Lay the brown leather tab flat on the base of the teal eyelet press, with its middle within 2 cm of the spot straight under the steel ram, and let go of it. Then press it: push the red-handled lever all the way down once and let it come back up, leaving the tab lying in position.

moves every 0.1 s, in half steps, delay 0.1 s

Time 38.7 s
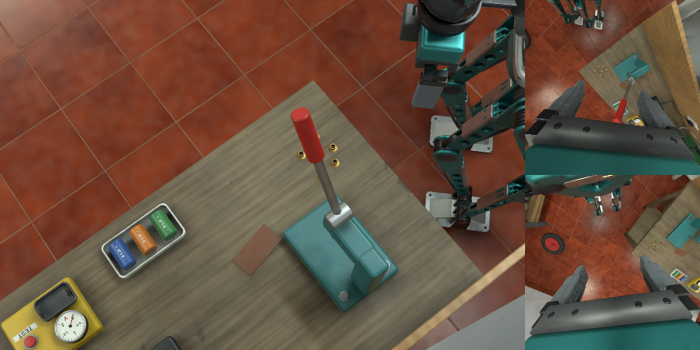C570 R567711448500600500486500401094e603692502 L545711360500600500486500401094e591692405

hold
L498500499
L491502500497504501500
L479502497496508503500e481510506
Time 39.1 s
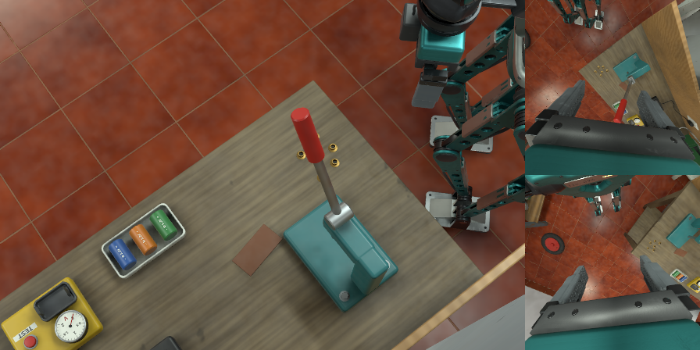C570 R567711448500600500486500401094e603692502 L545711360500600500486500401094e591692405

L463504496491514504500e466516509
L448508495488520505500e455524512
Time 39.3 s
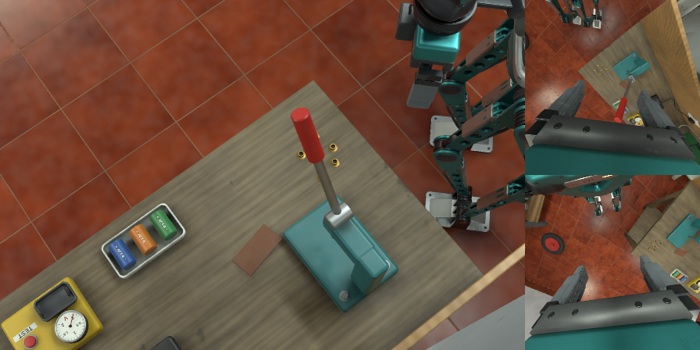C570 R567711448500600500486500401094e603692502 L543711360499600498483498401094e589692405

L436510497484526505500e447532514
L426512498477534504500e440540518
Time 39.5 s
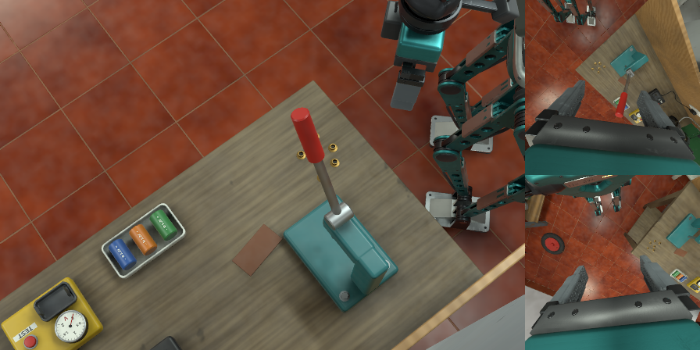C570 R567711448500600500486500401094e603692502 L536712359496600493474492404094e581697407

L414516503474540502500e435548519
L406522510470546500500e434556521
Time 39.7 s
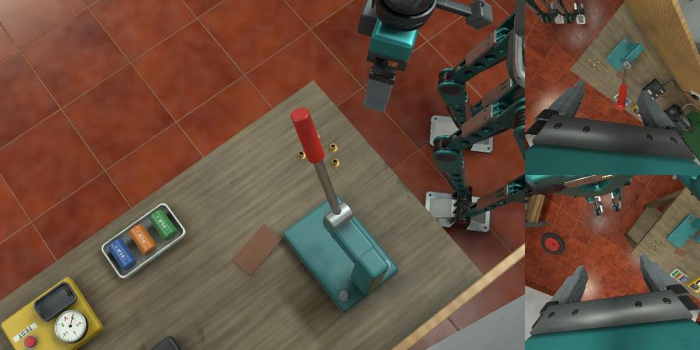C570 R567711448500600500486500401094e603692502 L529713359494599487464485408094e578699408

L399530518466552495500e435566524
L396538528465558490500e437572523
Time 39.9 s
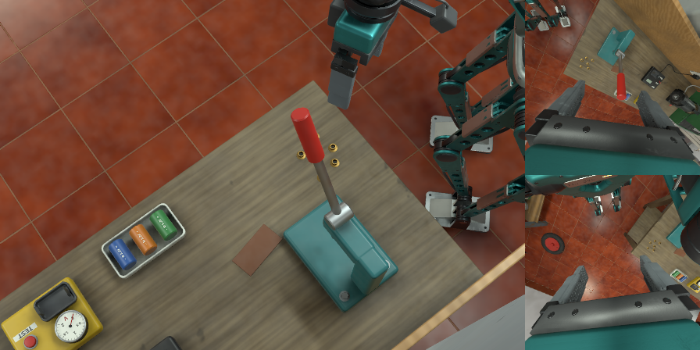C570 R567711448500600500486500401094e603692502 L516717360491596474445473421094e567709411

L396548536465562485500e443574521
L399560543467562482500e449578522
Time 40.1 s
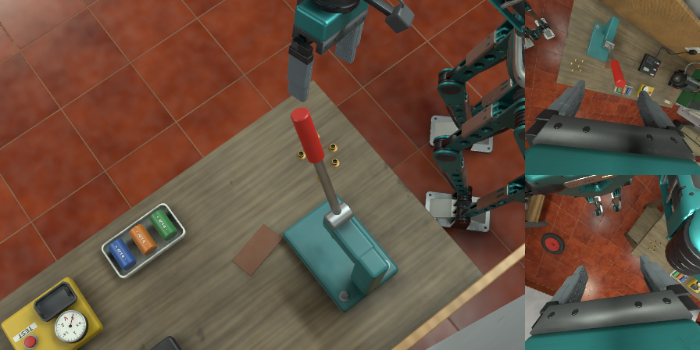C570 R567711448500600500486500401094e603692502 L505721364488592464427467440094e560717414

L407568549469560478500e455578519
L417574552472558476500e465572518
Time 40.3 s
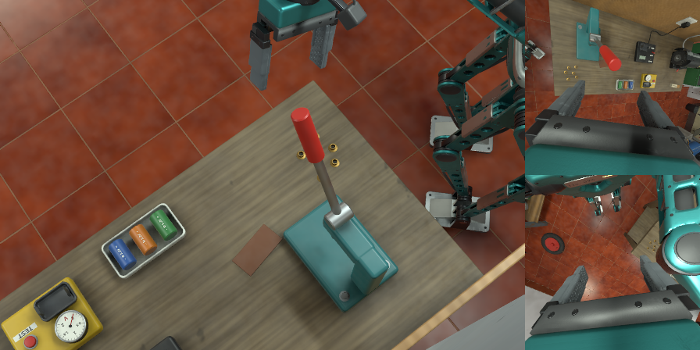C570 R567711448500600500486500401094e603692502 L494728369486588455413468463094e555726416

L428574552477552476500e474566513
L444572549480544478500e479558514
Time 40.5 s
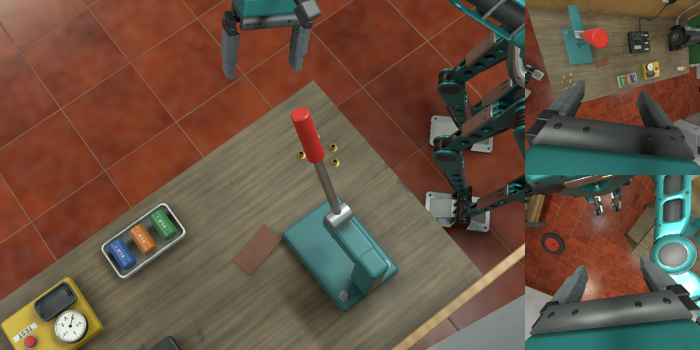C570 R567711448500600500486500401094e603692502 L485736375484585450405474486094e552733417

L457564541485536481500e487548511
L470548529490528485500e492538507
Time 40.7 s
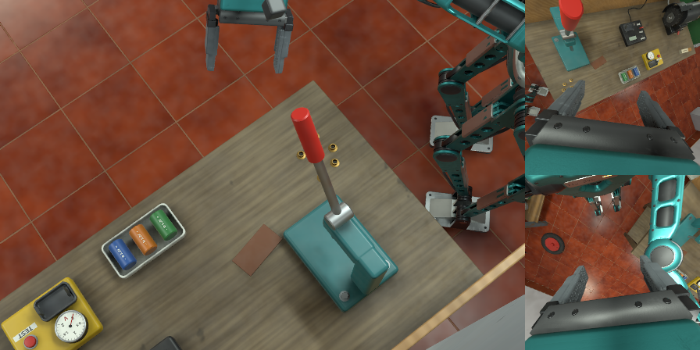C570 R567711448500600500486500401094e603692502 L479744380483583446402482503094e551738418

L484528516493516492500
L494512506497506496500
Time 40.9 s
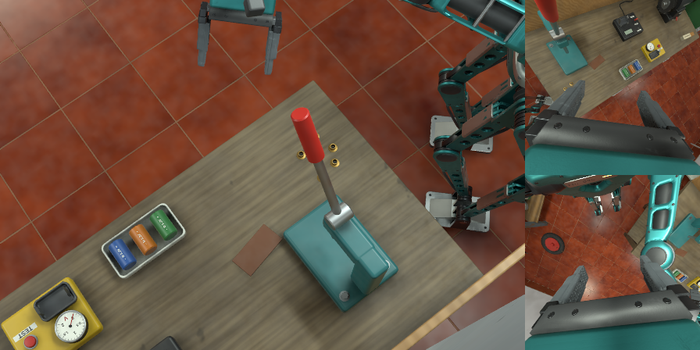C570 R567711448500600500486500401094e603692502 L477749383482581445402487512094e550741419

hold
hold
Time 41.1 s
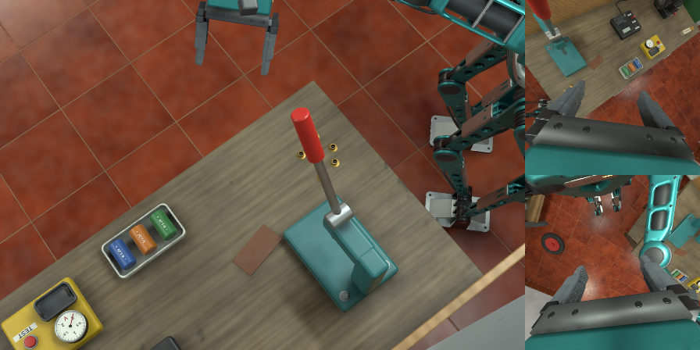C570 R567711448500600500486500401094e603692502 L476750383482581444402488514094e550741419

hold
hold
L499526493497508501478
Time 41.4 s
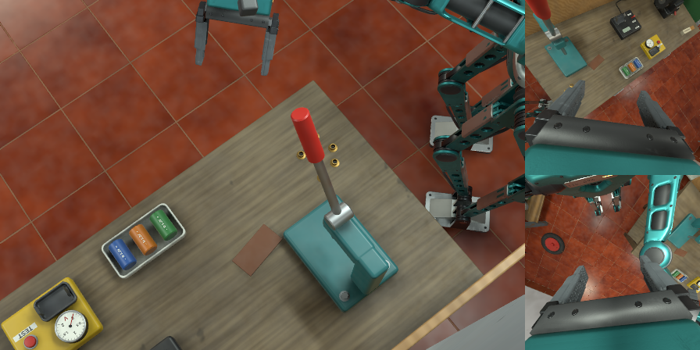C570 R567711448500600500486500401094e603692502 L476750383482581445402488514094e550741419

L498556483496514500500
L496582477495520497500
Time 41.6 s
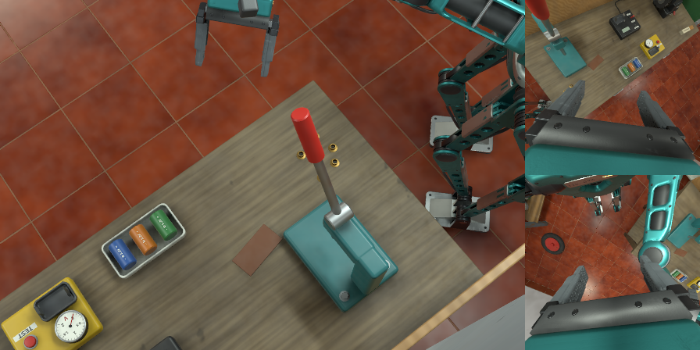C570 R567711448500600500486500401094e603692502 L476754382480581444402488518094e550747424

L496596470495524497500e504602530
L499602468494526499500e502622513
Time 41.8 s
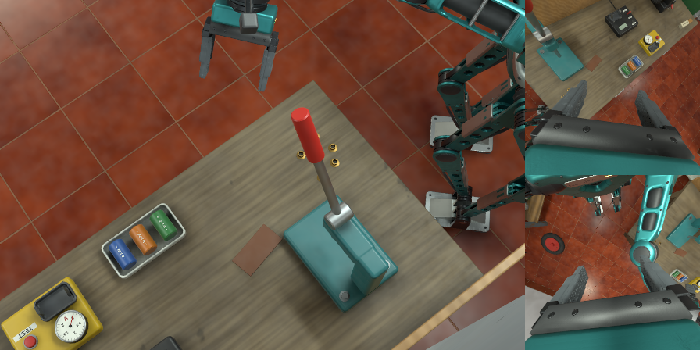C570 R567711448500600500486500401094e604691502 L476763379476580445404489526078e551758427

L500600466493526501500e506618501
L502600462492524498500e511606492
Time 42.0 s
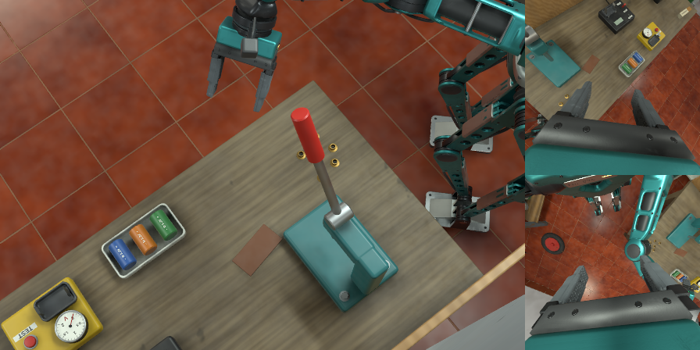C570 R567711448500600500486500401094e604691502 L476774375471579446407490536072e552771427

L508596456492522498500e514600483
L512594452494522499500e519606469
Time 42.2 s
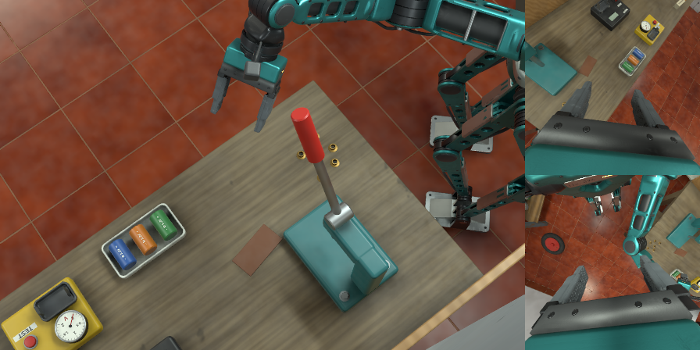C570 R567711448500600500486500401094e604691502 L476785371467577446411492544072e553782426

L514592449494522499500e523604458
L517590448496522500500e527588463
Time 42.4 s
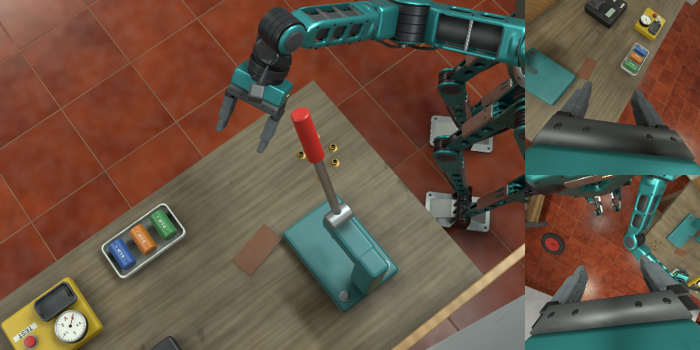C570 R567711448500600500486500401094e604691501 L478795366462576447415494552072e556794421

L521588445496520500500e531570473
L523586442495518497500e531560476
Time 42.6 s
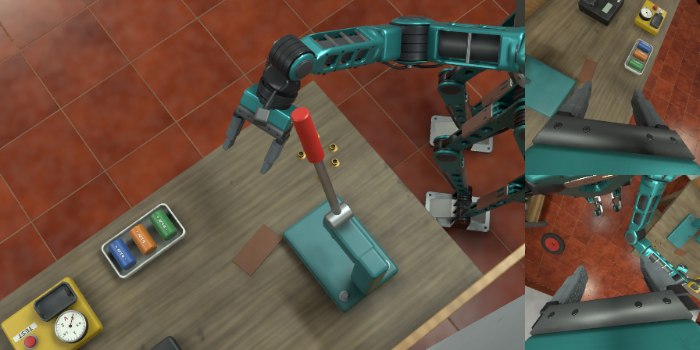C570 R567711448500600500486500401094e604691502 L480805360458575449419495559072e559802418

L522586439495518497500
L518584437496518500500
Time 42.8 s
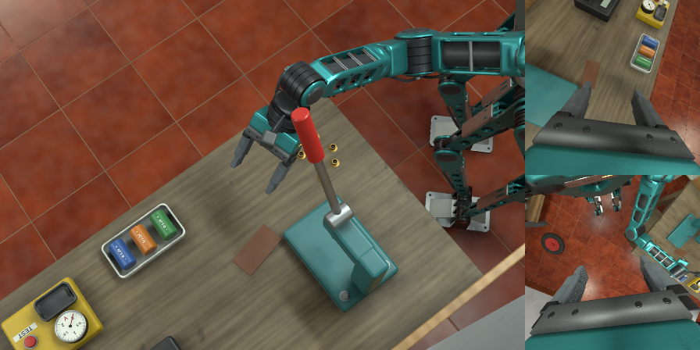C570 R567711448500600500486500401094e604691502 L482814353455575451424497564072e563808415

L514580432496518500500
L501574428496516500500
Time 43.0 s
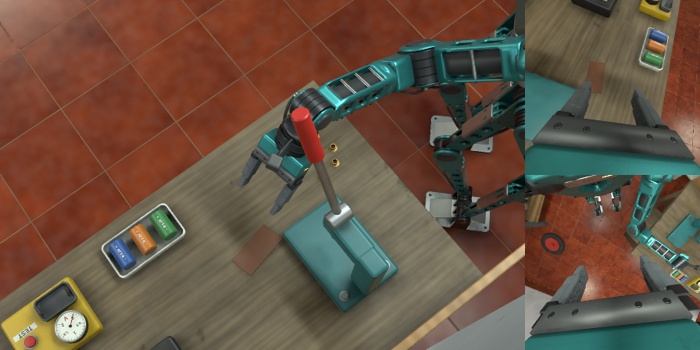C570 R567711448500600500486500401094e604691502 L484824346452574453428498570072e565813411

L488568425496512500500
L489564446498508499500
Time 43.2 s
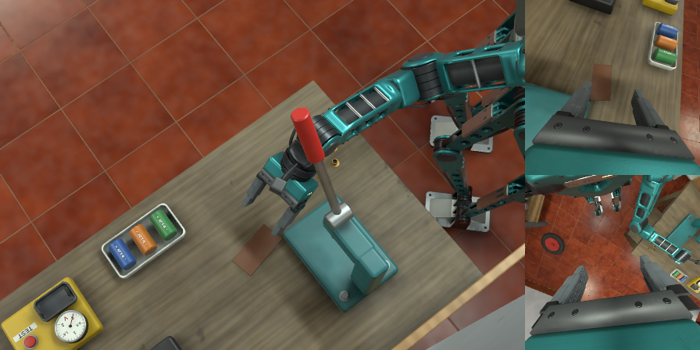C570 R567711448500600500486500401094e604691502 L484830340450573454432499573072e566814408

L494562474
L498546492
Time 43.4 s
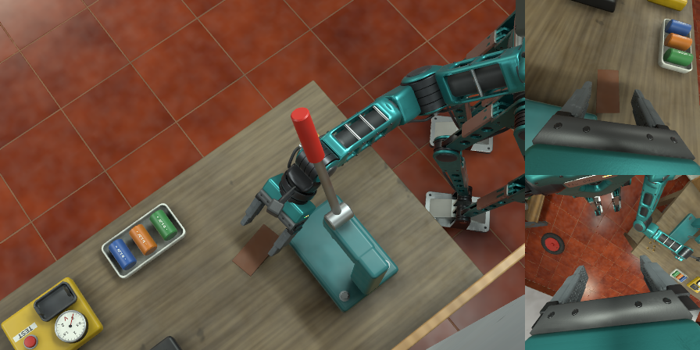C570 R567711448500600500486500401094e604691502 L482839333449573455434500575072e567817401

L498530499
L500514500
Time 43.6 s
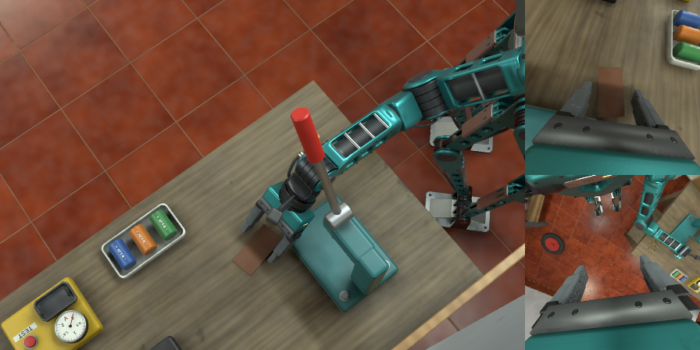C570 R567711448500600500486500401094e604691502 L482843332449573455434500575072e568818401

hold
hold
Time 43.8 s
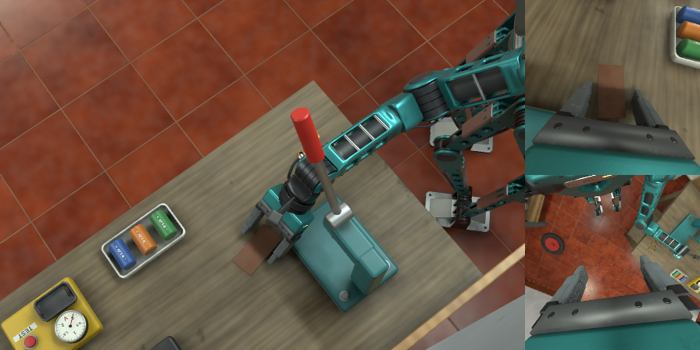C570 R567711448500600500486500401094e604691502 L482844332448573455434500575072e568818401

L499502502500500500465
hold
hold
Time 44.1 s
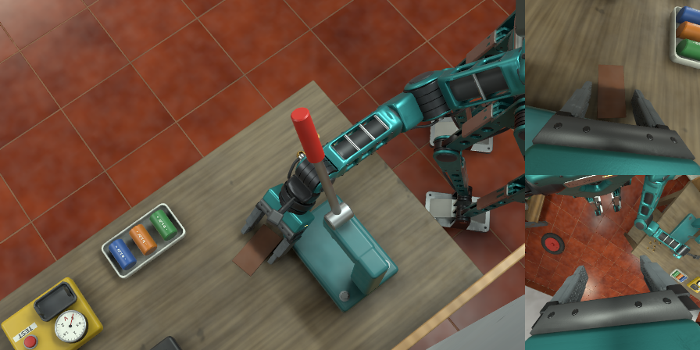C570 R567711448500600500486500401094e604691502 L482844332448573455434500575069e568818401

hold
hold
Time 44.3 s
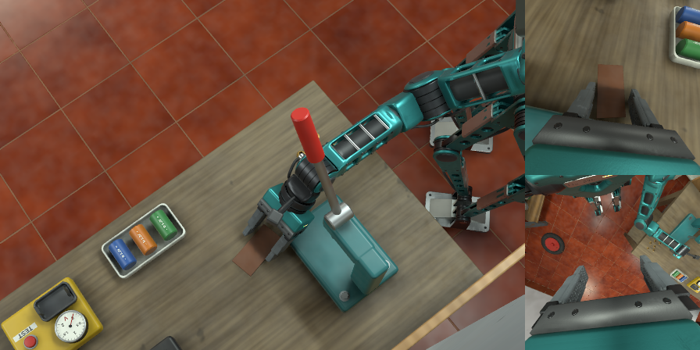C570 R567711448500600500486500401094e604691502 L482844332448573455434500575052e568818401

L501502498
hold
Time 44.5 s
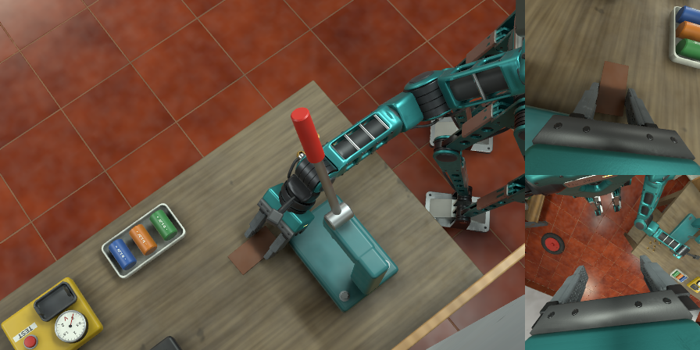C570 R567711448500600500486500401094e604691502 L482844332448573455434500576049e568818401

hold
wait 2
L497482505500494500500
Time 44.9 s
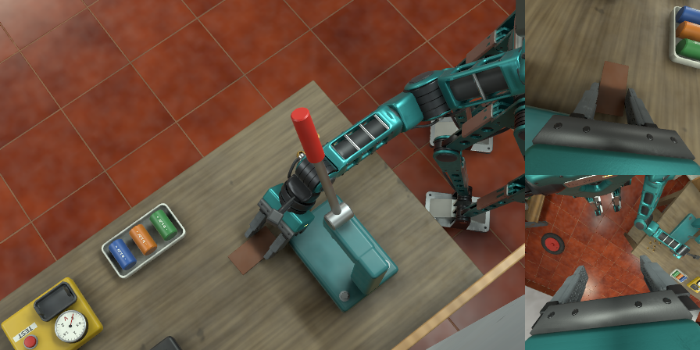C570 R567711448500600500486500401094e604691502 L482844332448573455434500576049e568818401

L492460510500488500500
L491438516497480501500
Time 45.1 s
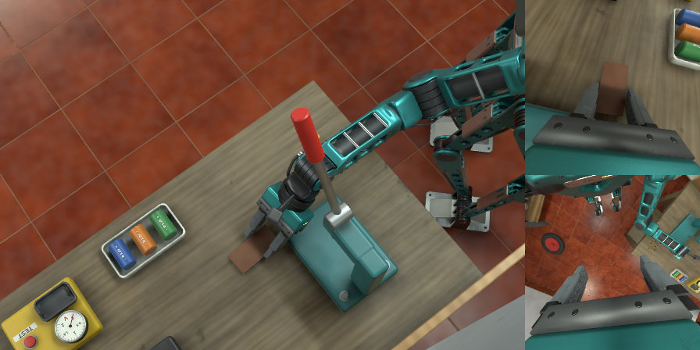C570 R567711448500600500486500401094e604691502 L481840334450573453431500573049e566816403

L499434518497474501500
L515452519497468501500
